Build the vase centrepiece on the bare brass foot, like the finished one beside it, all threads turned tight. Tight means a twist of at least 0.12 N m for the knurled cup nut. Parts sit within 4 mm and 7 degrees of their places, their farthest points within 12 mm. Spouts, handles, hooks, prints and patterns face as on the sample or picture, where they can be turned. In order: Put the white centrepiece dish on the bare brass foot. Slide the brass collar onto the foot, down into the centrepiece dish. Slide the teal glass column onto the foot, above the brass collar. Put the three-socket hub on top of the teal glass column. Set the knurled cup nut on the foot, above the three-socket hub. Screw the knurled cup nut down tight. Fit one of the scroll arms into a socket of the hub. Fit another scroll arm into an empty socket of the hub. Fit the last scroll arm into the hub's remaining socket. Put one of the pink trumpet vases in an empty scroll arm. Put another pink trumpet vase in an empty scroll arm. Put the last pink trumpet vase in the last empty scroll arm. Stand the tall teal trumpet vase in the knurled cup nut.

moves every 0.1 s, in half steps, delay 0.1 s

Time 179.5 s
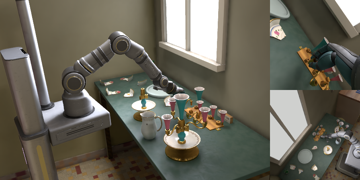C522 R553663599520598507581480555009t512529605i518552606m503550607e478565555

R492382529499532502500
R485380541499540502500
R477390555499546502500
R473402564499548502500e382500622
R463416575499554502500
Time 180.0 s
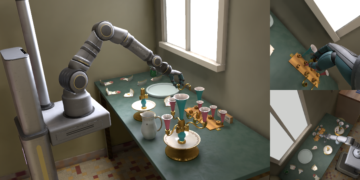C522 R550640606518598500593483533009t512529605i518552606m503550607e460553571

R447428583499564502500
R424444588499572502500
R400464583499578502500
R383486568499578502500
R374506551499574502500
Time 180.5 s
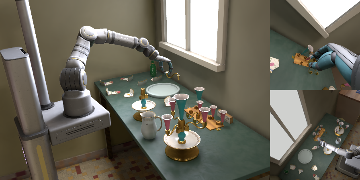C522 R535628623513599493598486484009t512529605i518552606m503550607e436563593

R371520535498572503500
R370530519498568503500
R374538507499566504500
R380546499500566503500
R399548496500562503500
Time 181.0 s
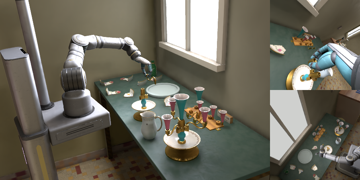C522 R507633629506599488577488438009t512529605i518552606m503550607e423573600

R430544494500552503500
R462534495500536503500
R485520494499520502500
hold
R498500499499502502500
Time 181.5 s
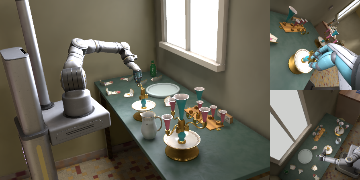C522 R494640629501599488555489417009t512530605i518552606m503550607e421579602

hold
hold
R503508500
R504514501499502502500
R504516501
R503514500
